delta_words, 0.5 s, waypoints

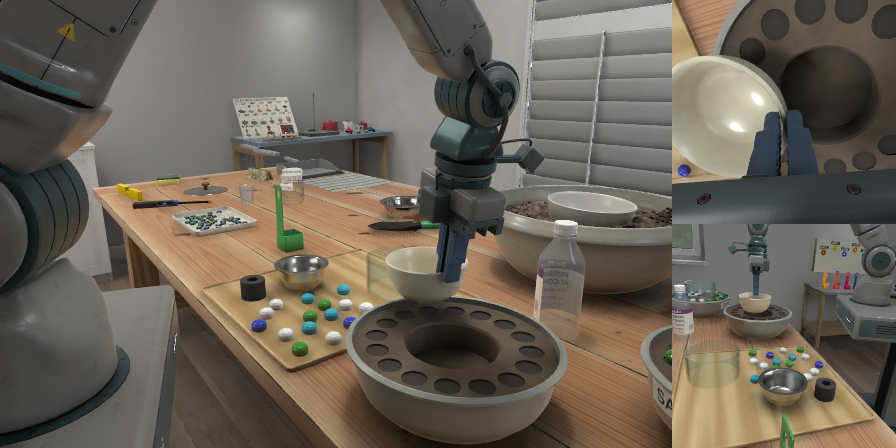R 138 230 596, -6 98 17, 37 18 -91, 5. Camera 398, -1 27 96, 100 2 0

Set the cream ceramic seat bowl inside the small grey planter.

R right 19 down 33 near 83 tipaway 0 close 5
